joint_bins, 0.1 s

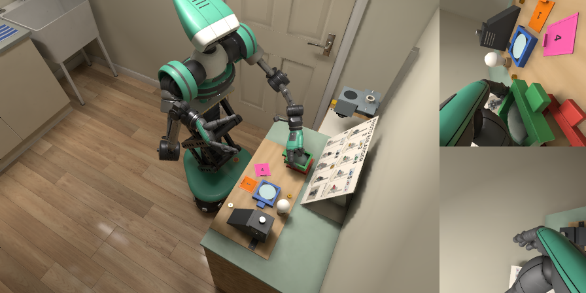R joints 29 34 25 137 47 -82 125, 474 -303 1317, 74 65 16, 64 -63 -43, 96, tips 15 -12 123, 21 106 124, 4 106 125, -13 107 122, -28 104 102. L joints 46 21 -42 95 40 -64 -41, 585 21 940, 51 13 -85, -25 97 -1, 91, tips 14 6 125, 24 -101 125, 7 -99 125, -10 -42 56, -22 -41 51. Torso joints 288. Base. Camera 886 -734 2064, -44 39 -81, 71 71 -4

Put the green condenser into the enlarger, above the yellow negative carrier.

128 128 128 128 128 128 128 255 128 128 128 128 128 128 128 128 128 128 128 128 128 128 128 121 140 134 138 135 128 127 203 128 128 128 128 128 128 128 128 128 128 128 128 128 128 128 128 128 128 128
